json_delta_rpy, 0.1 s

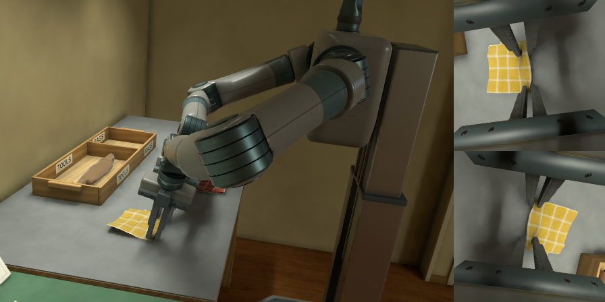R 483 200 18, 22 12 -97, 97 3 23, 20. L 480 303 17, 23 -11 -97, -97 -3 -23, 11. Base. Camera 224 1231 604, 9 -94 -34, -99 -13 10

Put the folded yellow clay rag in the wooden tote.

{"right": {"position": {"x": 1.3, "y": 0.8, "z": 0.3}, "rotation": {"roll": 0.0, "pitch": -1.9, "yaw": 0.0}, "grip": 0.08}, "left": {"position": {"x": 0.2, "y": 0.7, "z": 0.7}, "rotation": {"roll": 0.3, "pitch": -2.0, "yaw": 0.0}, "grip": 0.04}}
